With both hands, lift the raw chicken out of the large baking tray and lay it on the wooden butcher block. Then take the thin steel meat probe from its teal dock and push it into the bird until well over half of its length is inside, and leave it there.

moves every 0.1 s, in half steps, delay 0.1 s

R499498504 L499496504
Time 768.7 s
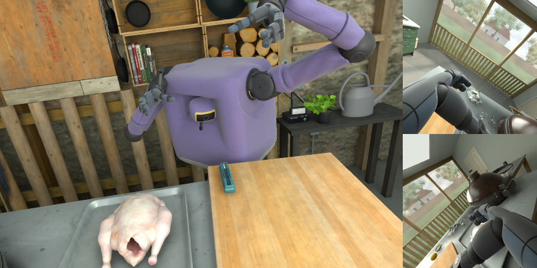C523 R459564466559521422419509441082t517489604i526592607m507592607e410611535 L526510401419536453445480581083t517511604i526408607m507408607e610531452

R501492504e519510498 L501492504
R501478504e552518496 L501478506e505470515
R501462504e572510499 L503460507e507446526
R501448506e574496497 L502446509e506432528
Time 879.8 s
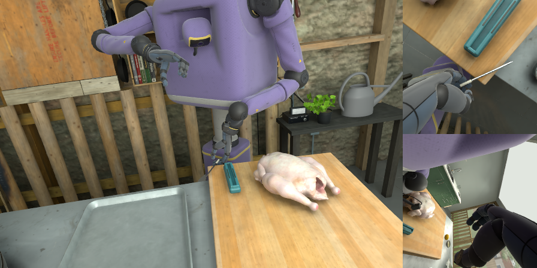C523 R474542465510574433587461470055t517505605i526576606m507576606e395510549 L496621479410542512459409505016t522445593i526413606m507413606e588564514

Li500498500m500498500
hold
Lt500502501
Li500499500m500499500
hold
Lt500502501
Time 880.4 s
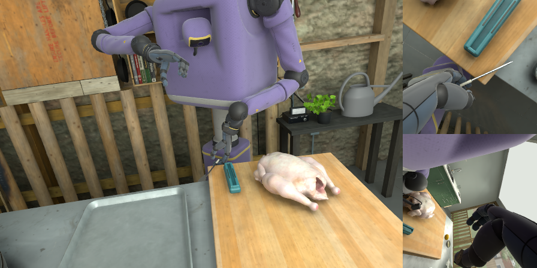C523 R474542465510574433587461470055t517505605i526576606m507576606e395510549 L496621479410542512459409505020t522446594i526411607m507411607e588564514

hold
L508496500500506500500t500502501
L517494497500512500500e520494471
L519494496500516500500
L519494498500514502500t500501501
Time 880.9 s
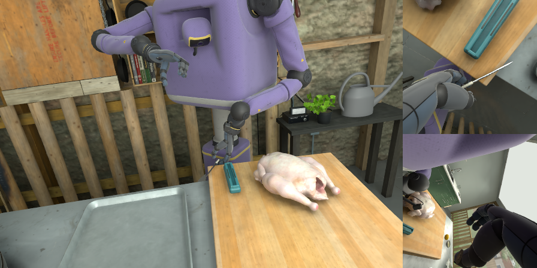C523 R474542465510574433587461470055t517505605i526576606m507576606e395510549 L498621478411542517459409508022t522448595i526411607m507411607e590563511

L513496499500508502500
L504498501500504500500t500498499
L500498502t500497498
Lt500497498
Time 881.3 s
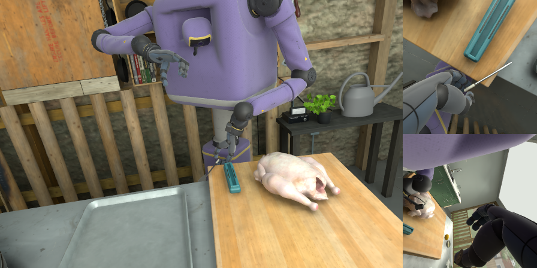C523 R474542465510574433587461470055t517505605i526576606m507576606e395510549 L500620478412541522460409510022t522448595i526411607m507411607e592562507

Lt500496498
Lt500497498
hold
hold
Lt500502501
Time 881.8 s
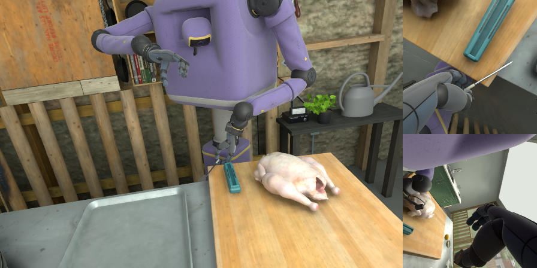C523 R474542465510574433587461470055t517505605i526576606m507576606e395510549 L500620478412542522460409510017t522443593i526411607m507411607e592562507

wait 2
Lt500502501
hold
Lt500502501
hold
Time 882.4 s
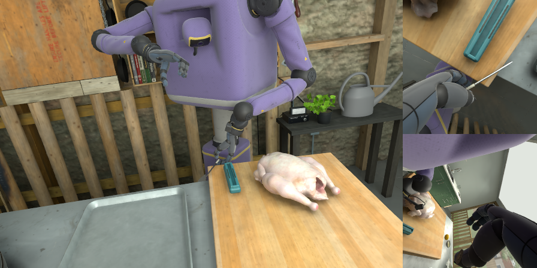C523 R474542465510574433587461470055t517505605i526576606m507576606e395510549 L500620478412542522460409510021t522447595i526411607m507411607e592562507

Lt500502501
hold
Li500503500m500503500
Lt500502501i500504501m500504501
Lt500501501
Lt500498499i500504501m500504501
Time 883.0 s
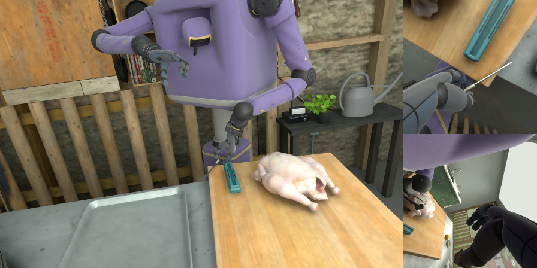C523 R474542465510574433587461470055t517505605i526576606m507576606e395510549 L500620478412542522460409510020t522449596i526413607m507413607e592562507

Lt500496498i500504501m500504501
Lt500496497
Lt500496497i500504500m500504500
Li500504500m500504500
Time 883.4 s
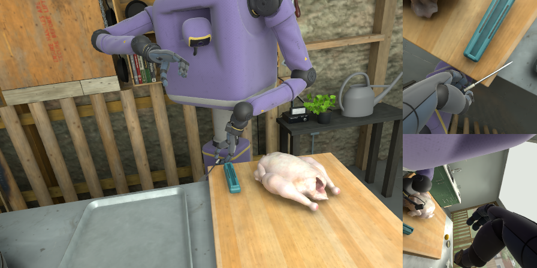C523 R474542465510574433587461470055t517505605i526576606m507576606e395510549 L500620478412542522460409510013t522446594i526417608m507417608e592562507

Lt500498498i500504500m500504500
Li500504500m500504500
Li500504500m500504500
Li500504500m500504500
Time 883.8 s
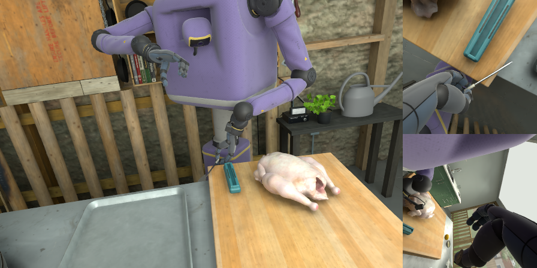C523 R474542465510574433587461470055t517505605i526576606m507576606e395510549 L500620478412542522460409510007t522443592i526421608m507421608e592562507

Lt500502501i500504500m500504500
Li500504500m500504500
Li500504500m500504500
Lt500502501i500504500m500504500
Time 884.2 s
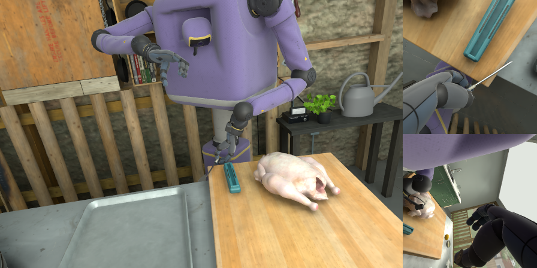C523 R474542465510574433587461470055t517505605i526576606m507576606e395510549 L500620478412542522460409510003t523444592i526426608m507426608e592562507

Li500504500m500504500
Li500504500m500504500
hold
Lt500497498i500504499m500504499
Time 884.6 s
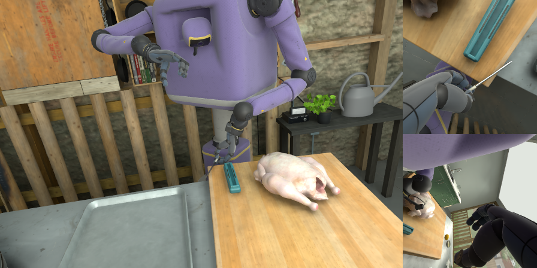C523 R474542465510574433587461470055t517505605i526576606m507576606e395510549 L500620478412542522460409510000t522446594i526430608m507430608e592562507

hold
Lt500498499
Lt500498499i500503499m500503499
hold
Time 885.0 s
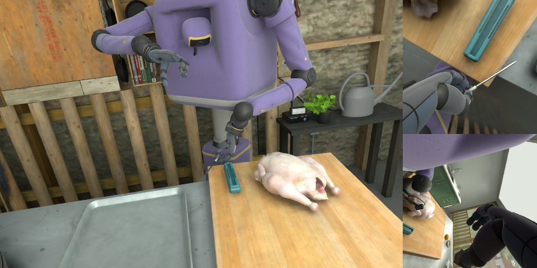C523 R474542465510574433587461470055t517505605i526576606m507576606e395510549 L500620478412542522460409510000t522445593i526432608m507432608e592562507

hold
L502476509
L503456517500498500500
L509460518500490500500
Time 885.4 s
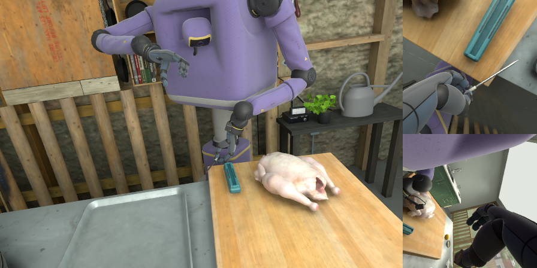C523 R474542465510574433587461470055t517505605i526576606m507576606e395510549 L500619479412541522460409510000t521445593i526433607m507433607e593562508

L516472513500480500500
L520484510500474500500
L523492509500470500500
L523496509500470500500
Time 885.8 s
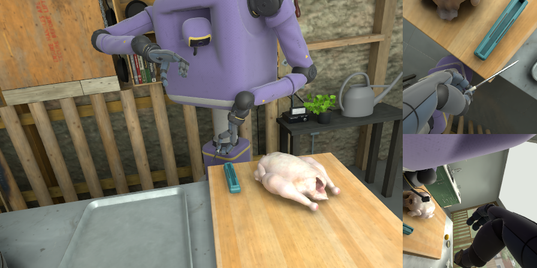C523 R474542465510574433587461470055t517505605i526576606m507576606e395510549 L502613481410542513459409506000t521445593i526433607m507433607e596560516

L523496507500470500500
L523496507500470500500e502484551
L523496507500468500500e497482553
L523498507500468500500
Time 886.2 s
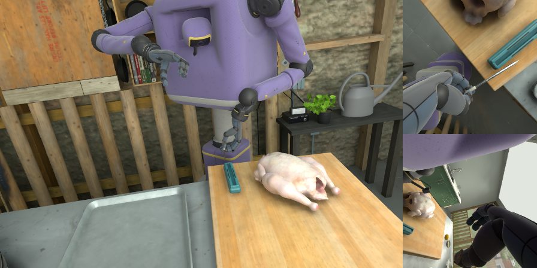C523 R474542465510574433587461470055t517505605i526576606m507576606e395510549 L507612482409542493458409496000t521445593i526433607m507433607e596557528

L523500507500470500500
L521500506500470500500
L519500506500468500500
L520502504500468500500e476484548
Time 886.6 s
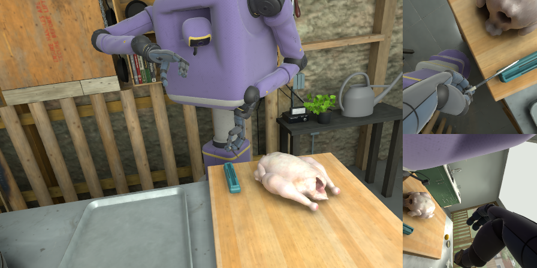C523 R474542465510574433587461470055t517505605i526576606m507576606e395510549 L512612482414542469461409485000t521445593i526433607m507433607e594552540

L520502504500470500500e484486536
L520502504500470500500e488486526
L518502502500470500500e489486522
L519500498500476500500e490492518
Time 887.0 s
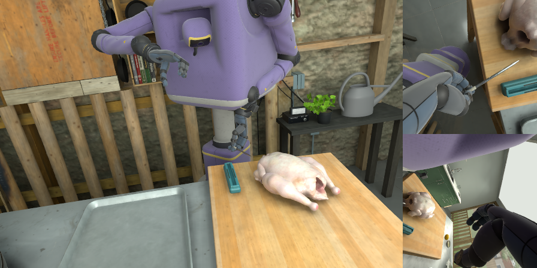C523 R474542465510574433587461470055t517505605i526576606m507576606e395510549 L516613482422542453465409477000t521445593i526433607m507433607e590549549

L518500493500484500500e491496512
L511498494500492500500e493498507
hold
L502498500
